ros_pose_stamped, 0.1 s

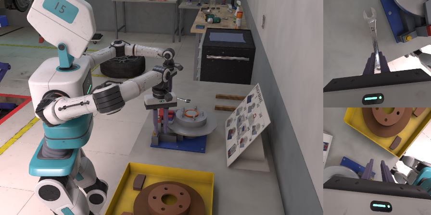R 464 -151 212, 0 0 -100, -98 -17 0, 28. L 539 412 111, 0 0 -100, -54 -84 0, 16. Base. Camera 409 -1257 909, 5 88 -47, 100 -5 0
right_pose: {position: {x: 0.4642, y: -0.1507, z: 0.2122}, orientation: {x: -0.766, y: 0.643, z: 0.000, w: 0.001}}
right_gripper: {position: 0.0283}
left_pose: {position: {x: 0.5394, y: 0.4124, z: 0.1109}, orientation: {x: -0.959, y: 0.283, z: -0.001, w: 0.001}}
left_gripper: {position: 0.0162}
base: {forward: 0.0000, left: 0.0000, turn_left: 0.000}

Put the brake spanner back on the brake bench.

right_pose: {position: {x: 0.4641, y: -0.1505, z: 0.2128}, orientation: {x: -0.766, y: 0.643, z: -0.001, w: 0.001}}
left_pose: {position: {x: 0.5388, y: 0.4152, z: 0.0969}, orientation: {x: -0.993, y: 0.116, z: -0.001, w: 0.001}}
left_gripper: {position: 0.0005}
base: {forward: 0.0002, left: 0.0000, turn_left: 0.000}
